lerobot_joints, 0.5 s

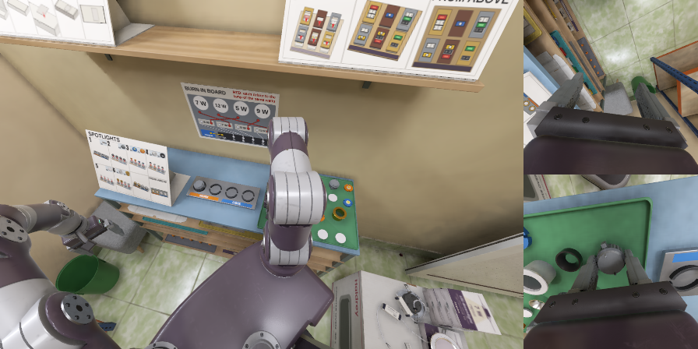R joints 42 10 69 99 1 3 8, 236 -347 28, -1 1 -100, 78 62 0, 48. L joints 5 51 3 85 0 41 -5, 536 229 130, 0 0 -100, 0 100 0, 94. Torso joints 743. Base. Head -42 53. Camera -2 -51 811, 45 -41 -80, -67 -74 0
{"right_j1.pos": 42.1, "right_j2.pos": 9.7, "right_j3.pos": 68.8, "right_j4.pos": 98.7, "right_j5.pos": 0.9, "right_j6.pos": 3.3, "right_j7.pos": 8.3, "right_grip.pos": 52, "left_j1.pos": 4.8, "left_j2.pos": 50.6, "left_j3.pos": 2.9, "left_j4.pos": 85.0, "left_j5.pos": -0.1, "left_j6.pos": 41.4, "left_j7.pos": -4.8, "left_grip.pos": 100, "t1.pos": 743.4, "forward.pos": 0.0, "left.pos": 0.0, "turn_left.pos": 0.0, "pan.pos": -42.3, "tilt.pos": 52.8}

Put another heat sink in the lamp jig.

{"right_j1.pos": 41.5, "right_j2.pos": 6.7, "right_j3.pos": 67.0, "right_j4.pos": 101.3, "right_j5.pos": 0.3, "right_j6.pos": 5.6, "right_j7.pos": 8.6, "right_grip.pos": 44, "left_j1.pos": 4.8, "left_j2.pos": 50.6, "left_j3.pos": 2.9, "left_j4.pos": 85.0, "left_j5.pos": -0.1, "left_j6.pos": 41.5, "left_j7.pos": -4.8, "left_grip.pos": 100, "t1.pos": 743.4, "forward.pos": 0.1, "left.pos": 0.0, "turn_left.pos": 0.0, "pan.pos": -42.1, "tilt.pos": 52.7}
